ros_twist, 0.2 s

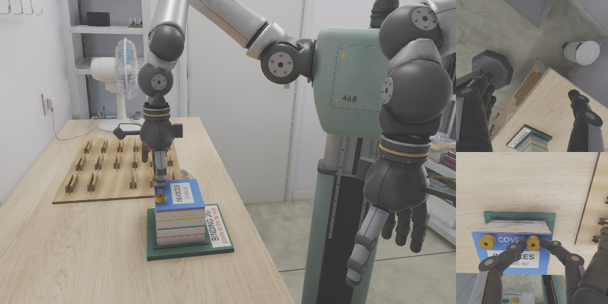R 375 -467 127, 1 0 -100, -82 -57 0, 19, tips 0 -17 145, 23 104 128, 0 20 146, -23 104 128. L 592 0 177, 1 -1 -100, 86 -51 2, 126, tips 0 73 145, 23 -71 147, 0 -71 147, -23 -71 147. Base. Camera 1077 -92 485, -90 -27 -34, -29 96 3

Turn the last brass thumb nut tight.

right_twist: {linear: {x: -0.003, y: -0.003, z: -0.005}, angular: {x: 0.02, y: 0.02, z: -2.19}}
right_gripper: {position: 0.004}
right_thumb: {thumb_x: 0.000, thumb_y: 0.000, thumb_z: 0.000}
right_index: {index_x: 0.000, index_y: 0.000, index_z: 0.000}
right_middle: {middle_x: 0.000, middle_y: 0.000, middle_z: 0.000}
right_ring: {ring_x: 0.000, ring_y: 0.000, ring_z: 0.000}
left_twist: {linear: {x: 0.000, y: 0.000, z: 0.000}, angular: {x: 0.00, y: 0.00, z: 0.00}}
left_gripper: {position: 0.126}
left_thumb: {thumb_x: 0.000, thumb_y: 0.000, thumb_z: 0.000}
left_index: {index_x: 0.000, index_y: 0.000, index_z: 0.000}
left_middle: {middle_x: 0.000, middle_y: 0.000, middle_z: 0.000}
left_ring: {ring_x: 0.000, ring_y: 0.000, ring_z: 0.000}
cmd_vel: {linear: {x: 0.000, y: 0.000}, angular: {z: 0.00}}
